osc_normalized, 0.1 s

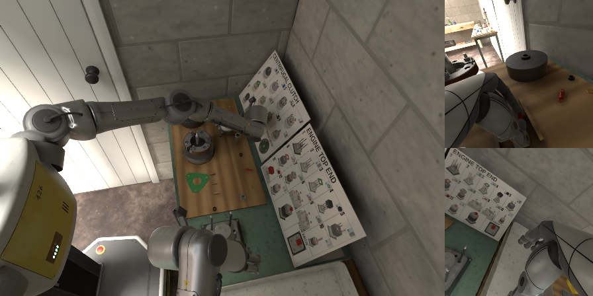R 553 -96 311, 0 0 -100, 100 0 0, 104, tips 9 -10 133, 25 112 135, 7 113 135, -11 113 131. L 609 576 17, -3 43 -90, 100 4 -1, 5, tips 17 -34 122, 19 -64 123, 7 -48 72, -11 -45 64. Base. Camera 511 -262 1041, 6 57 -82, 100 -7 2

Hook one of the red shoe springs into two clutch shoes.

[0.002, -0.001, -0.001, 0.000, 0.000, 0.000, -1.00, 0.000, 0.000, 0.000, 0.000, 0.000, 0.000, 0.000, 0.000, 0.000, 0.000, 0.000, 0.000, -0.035, -0.004, 0.001, 0.000, 0.000, 0.000, 0.98, 0.000, 0.000, 0.000, 0.000, 0.000, 0.000, 0.000, 0.000, 0.000, 0.000, 0.000, 0.000, 0.000, 0.000, 0.000]
